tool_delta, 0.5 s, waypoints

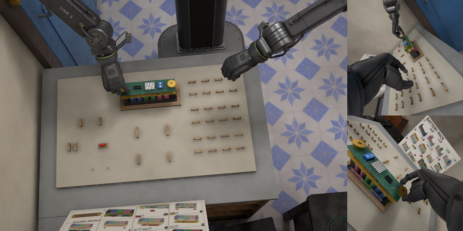R -233 1247 521, 0 100 -1, 26 -1 -97, 3, tips 1 29 105, 26 51 105, 5 38 59, -9 35 52, -18 34 48. L 111 1220 547, -12 98 -13, 96 15 23, 13, tips 12 -21 105, 13 -57 105, 6 -37 62, -8 -34 55, -18 -32 50. Base. Camera 1364, -5 95 32, 100 6 0

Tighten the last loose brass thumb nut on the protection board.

R500500500500500500497t514507497i491492497m500500499r500500500l500500500 L500500500500500500499t500500500i500500500m500500500r500500499l500500500 B500500500
